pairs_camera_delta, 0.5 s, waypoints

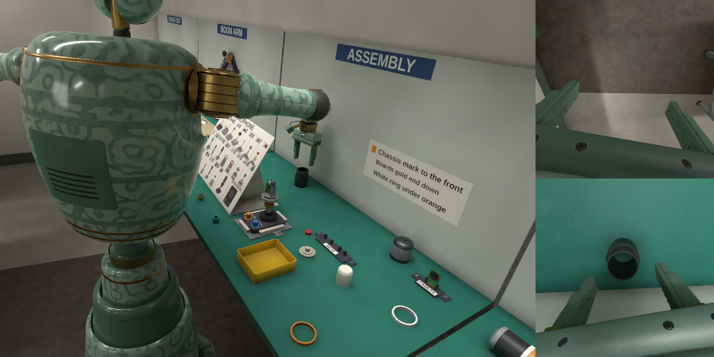R 144 -77 1347, -8 90 44, -64 -38 67, 74. L -662 -211 1329, -8 90 44, -98 0 -18, 110. Base. Camera 623, 8 -90 -44

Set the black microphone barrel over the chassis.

R: position x=-5 y=+73 z=+32 rotation rx=+0.1 ry=+0.4 rz=-0.2 | L: position x=+0 y=+0 z=+0 | base forward=+0 left=+0 turn_left=+0.0
